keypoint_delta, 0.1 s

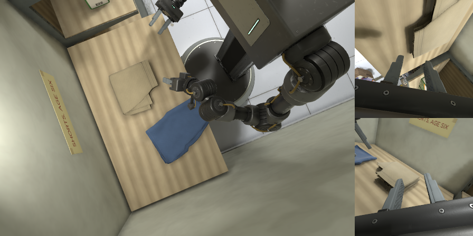R -87 1069 455, -58 3 -81, -68 -57 46, 40. L -29 1098 237, -61 72 33, -79 -60 -14, 40. Base. Camera 1226, 0 100 7, 100 0 0

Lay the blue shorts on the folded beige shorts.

L504500501495497496501503498 B500500500
